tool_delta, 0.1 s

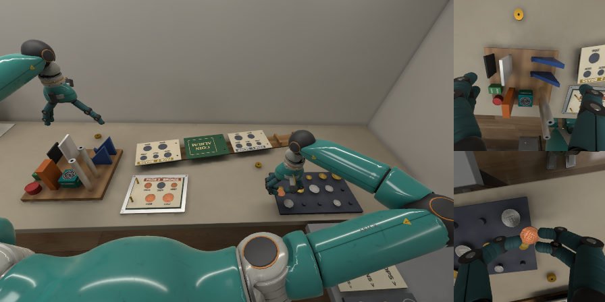R 228 596 431, -1 100 0, -100 -1 3, 20, tips 0 -20 129, 12 20 131, -12 16 130. L -518 462 608, 0 100 0, 100 0 6, 126, tips 0 88 137, 12 -87 138, -12 -87 138. Base. Camera 651, 4 68 73, 100 -6 0

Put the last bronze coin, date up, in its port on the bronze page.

R496554501499500487485t500503498i500497499m500499500 L500500500t500500499i500499499m500500501 B500500500
